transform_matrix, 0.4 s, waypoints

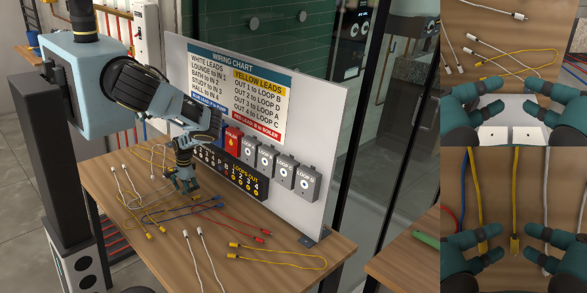R 350 17 15, -2 0 -100, -1 100 0, 24, tips 19 -20 110, 19 20 109, -19 20 109, -19 -20 109. L 359 341 213, 4 0 -100, 0 100 0, 24, tips 19 20 109, 19 -20 109, -19 -20 109, -19 20 109. Base. Camera -283 -987 884, 55 68 -49, 78 -63 1
right matrix: -1.000 -0.015 -0.023 0.350 -0.015 1.000 -0.004 0.017 0.023 -0.004 -1.000 0.015; gripper: 0.024; thumb: 0.019 -0.020 0.110; index: 0.019 0.020 0.109; middle: -0.019 0.020 0.109; ring: -0.019 -0.020 0.109
left matrix: -0.999 0.000 0.042 0.359 0.000 1.000 -0.003 0.341 -0.042 -0.003 -0.999 0.213; gripper: 0.024; thumb: 0.019 0.020 0.109; index: 0.019 -0.020 0.109; middle: -0.019 -0.020 0.109; ring: -0.019 0.020 0.109
base: 0.000 0.000 0.000

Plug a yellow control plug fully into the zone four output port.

right matrix: -1.000 -0.015 -0.020 0.349 -0.015 1.000 -0.003 0.018 0.020 -0.002 -1.000 -0.010
left matrix: -0.999 0.000 0.043 0.359 0.000 1.000 -0.001 0.341 -0.043 -0.001 -0.999 0.213; ring: -0.019 0.020 0.108
